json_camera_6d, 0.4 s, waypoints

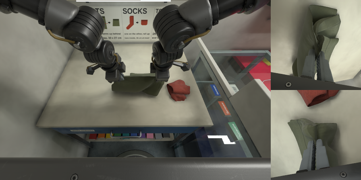R 112 -65 551, 7 28 96, 1 96 -28, 4. L -68 -63 551, 21 27 94, -1 -96 27, 6. Base. Head 0 54. Camera 697, 0 -58 -81
{"right": {"position": [0.112, -0.065, 0.551], "rotation": [0.998, -0.028, -0.065, 0.009, 0.961, -0.277], "gripper": 0.004}, "left": {"position": [-0.068, -0.063, 0.551], "rotation": [-0.978, 0.062, 0.201, -0.005, -0.962, 0.273], "gripper": 0.006}, "base": [0.000, 0.000, 0.000], "head": [0.001, 0.951]}

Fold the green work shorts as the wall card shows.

{"right": {"position": [0.113, -0.018, 0.557], "rotation": [0.998, -0.029, -0.063, 0.008, 0.952, -0.306], "gripper": 0.000}, "left": {"position": [-0.068, -0.016, 0.558], "rotation": [-0.977, 0.068, 0.200, -0.006, -0.955, 0.298], "gripper": 0.005}, "base": [0.000, 0.000, 0.000], "head": [0.002, 0.951]}
